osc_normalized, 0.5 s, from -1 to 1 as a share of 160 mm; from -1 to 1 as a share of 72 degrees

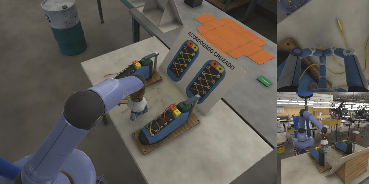R 519 146 33, 0 0 -100, 83 55 0, 1, tips 0 -10 132, 10 5 133, -4 2 133. Base. Camera 279 -277 856, 31 53 -79, 86 -50 0

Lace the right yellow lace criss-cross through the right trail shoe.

[0.010, -0.068, 0.296, 0.020, -0.071, 0.250, 1.00, 0.000, 0.000, 0.000, 0.000, 0.000, 0.000, 0.000, 0.000, 0.000, 0.000, 0.000, 0.000]
